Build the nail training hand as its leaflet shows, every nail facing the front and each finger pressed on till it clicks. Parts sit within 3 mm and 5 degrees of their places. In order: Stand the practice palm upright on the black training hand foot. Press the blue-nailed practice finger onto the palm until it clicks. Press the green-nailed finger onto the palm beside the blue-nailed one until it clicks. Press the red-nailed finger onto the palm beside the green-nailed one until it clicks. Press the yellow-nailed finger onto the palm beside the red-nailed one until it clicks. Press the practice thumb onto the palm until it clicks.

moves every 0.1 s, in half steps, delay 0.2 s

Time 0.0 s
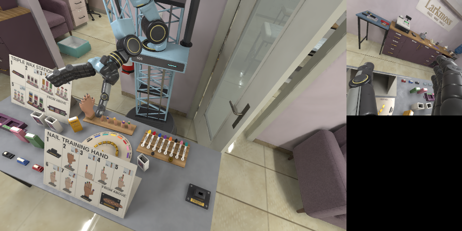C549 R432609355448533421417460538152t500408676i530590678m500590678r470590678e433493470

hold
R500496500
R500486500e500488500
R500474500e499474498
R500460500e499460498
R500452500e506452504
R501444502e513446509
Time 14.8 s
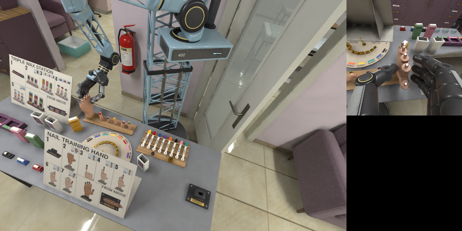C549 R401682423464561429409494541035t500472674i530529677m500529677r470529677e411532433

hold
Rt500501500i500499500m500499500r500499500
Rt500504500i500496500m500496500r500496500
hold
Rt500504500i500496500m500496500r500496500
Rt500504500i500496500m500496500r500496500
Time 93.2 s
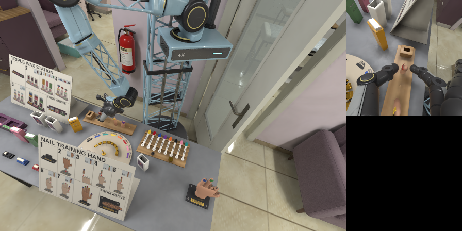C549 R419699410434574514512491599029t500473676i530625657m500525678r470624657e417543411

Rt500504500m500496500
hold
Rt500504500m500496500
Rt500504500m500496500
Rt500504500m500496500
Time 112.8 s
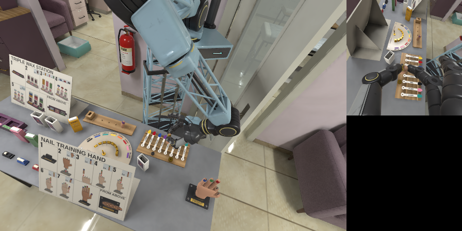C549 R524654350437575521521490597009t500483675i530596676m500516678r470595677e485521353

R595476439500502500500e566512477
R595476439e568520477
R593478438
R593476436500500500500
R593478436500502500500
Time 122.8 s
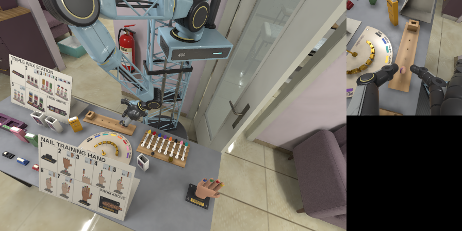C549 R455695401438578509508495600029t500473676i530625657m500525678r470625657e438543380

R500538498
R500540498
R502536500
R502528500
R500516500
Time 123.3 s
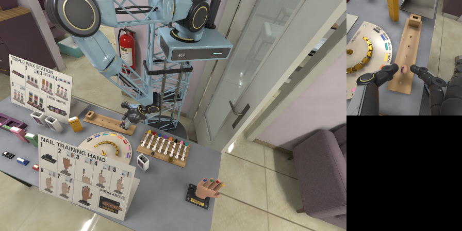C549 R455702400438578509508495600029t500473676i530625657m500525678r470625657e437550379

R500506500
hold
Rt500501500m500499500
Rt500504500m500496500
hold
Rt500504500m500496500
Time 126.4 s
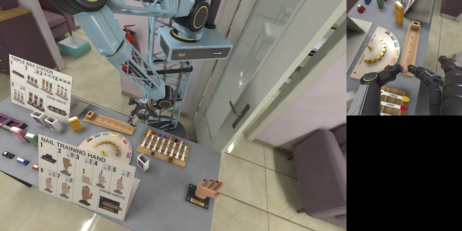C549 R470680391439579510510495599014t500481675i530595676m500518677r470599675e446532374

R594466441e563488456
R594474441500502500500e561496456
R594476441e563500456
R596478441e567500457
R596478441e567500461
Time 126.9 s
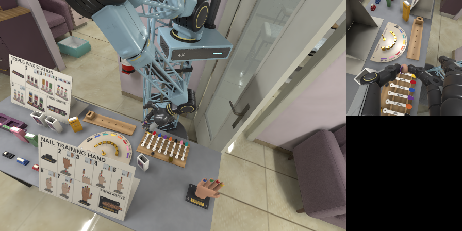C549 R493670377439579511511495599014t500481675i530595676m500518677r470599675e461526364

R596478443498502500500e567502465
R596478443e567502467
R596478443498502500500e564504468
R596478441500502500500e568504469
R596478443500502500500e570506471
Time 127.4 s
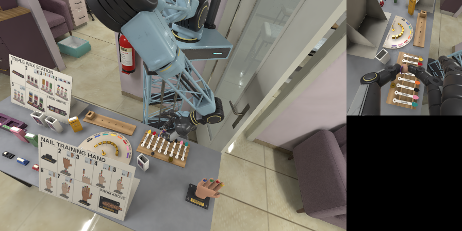C549 R518665362439579511512496599014t500481675i530595676m500518677r470599675e478527354

R596478443e566504475
R598478445498502500500e568508477
R596478443e566508479
R596480443e570512479
R596482441e570512481
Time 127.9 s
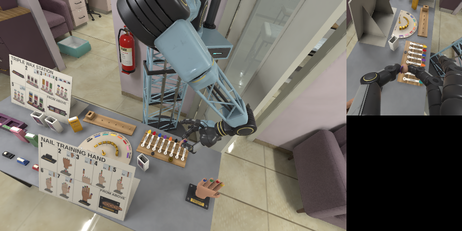C549 R542659347440579512514496599014t500481675i530595676m500518677r470599675e495528347

R595486439498502500500e576518481
R595488437e573520483
R593494432
R589500428498502498500
R585508426
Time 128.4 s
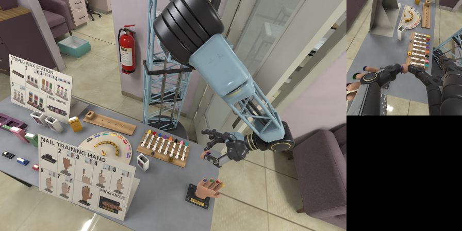C549 R567655332440579513516496599014t500481675i530595676m500518677r470599675e514532341

R580516421e577548489
R568530417
R556544416
R536554420
R521556433
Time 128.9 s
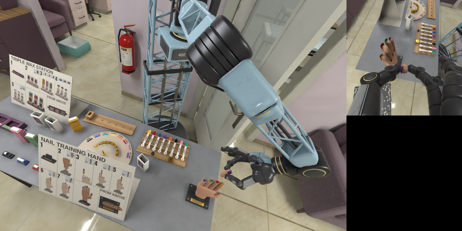C549 R585658314441579514517496598014t500481675i530595676m500518677r470599675e534543338

R506548450
R498534468
R495518484
hold
hold
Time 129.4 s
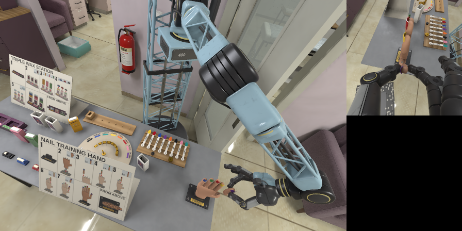C549 R590670298440579514517496598014t500481675i530595676m500518677r470599675e545556338

hold
R488502499
R476504500
R470504502500502502500
R472504502
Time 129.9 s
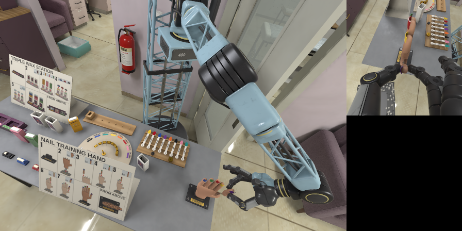C549 R589671298441579513517497599014t500481675i530595676m500518677r470599675e544556338

R484504501
R494506500
R500506500
R500510500
R500510500
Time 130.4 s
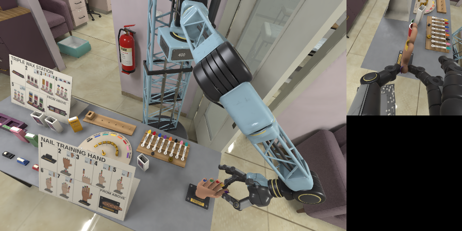C549 R585672298440579513517497598014t500481675i530595676m500518677r470599675e541555338

R500510500
R500506500
hold
hold
hold
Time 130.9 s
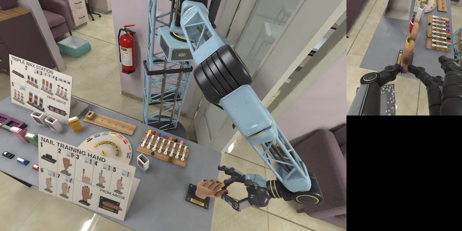C549 R585674298440579513518497598014t500481675i530595676m500518677r470599675e542557338

R500506500
R500514500
R498518502
R498518502e494518500
R496516502e494520498
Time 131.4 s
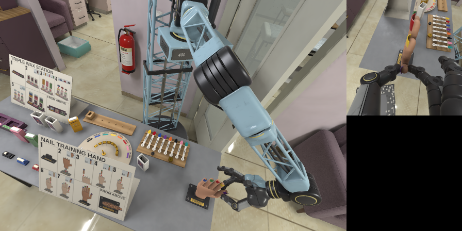C549 R585676298440579513518497598014t500481675i530595676m500518677r470599675e542558338

R494520502e496514500
hold
hold
hold
R496506502
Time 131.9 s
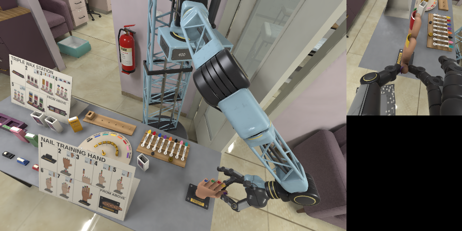C549 R585677298440579513517497598013t500481674i530595676m500518677r470599675e542560338

R498494502
R498490502
R498486500
hold
hold
hold
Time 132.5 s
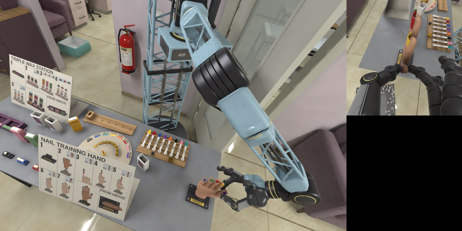C549 R584675298440579513517497598014t500481674i530595676m500518677r470599675e541559338

hold
R500504500
R500508500t500515494m500476490
Rt500505498m500492497
R502500500t500499500m500500501
Rm500501500
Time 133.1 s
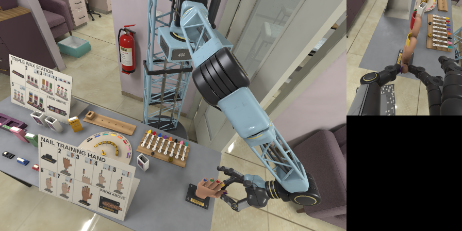C549 R584676298440579513518497598014t500481675i530595676m500518677r470599675e541559338

Rt500499500
Rm500500499
Rt500497499m500502499
Rm500503499
hold
Rt500498501i500512494m500502501r500510494
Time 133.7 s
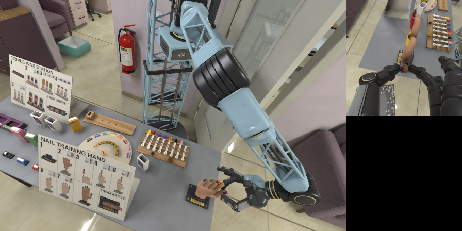C549 R585676298440579513517497598020t500478675i530595676m500521677r470599675e542559338

R500498500t500497501i500520489m500502501r500518489
R500486500i500520488r500519487
R500470502t500498501i500516489
R500450506i500511491r500509492
R499436512i500507494r500506495
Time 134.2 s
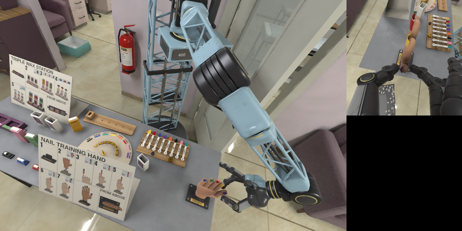C549 R585674298440579513517497598027t500474675i530615665m500524678r470617664e541558338

R502420522i500503497
R504410534t500498500i500503497m500503500r500502498e474438504
R507404547t500494500i500505496m500506500
R506406551t500491500m500509500
R506414551t500489500m500511500r500501499
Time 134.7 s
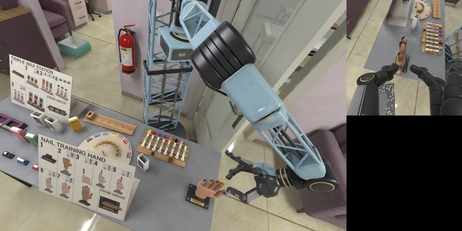C549 R585656304440579512517497599030t500472676i530620661m500526678r470624658e537545338

R507426545t500489500m500511500
R504448534
R502466524t500495500
R501484512
R502494504
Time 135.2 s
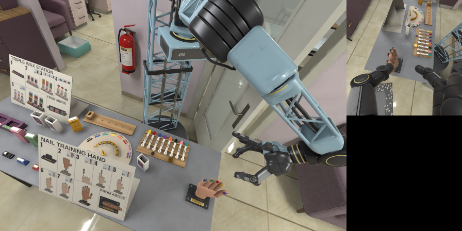C549 R587637315440579512517498599057t500459676i530623659m500540678r470625657e532529341

hold
R500500500
hold
hold
hold
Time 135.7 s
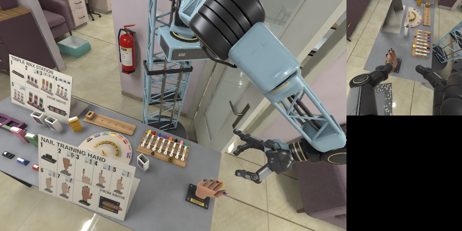C549 R587636316440579513517497598059t500458676i530623659m500540678r470625657e532528341

hold
hold
hold
hold
hold
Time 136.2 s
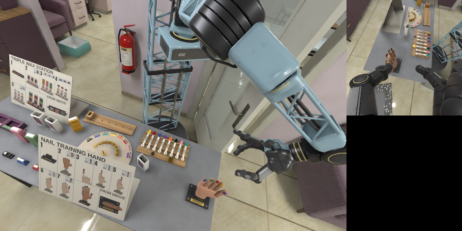C549 R587636316440579513517497598059t500458676i530623659m500540678r470625657e532528341

done
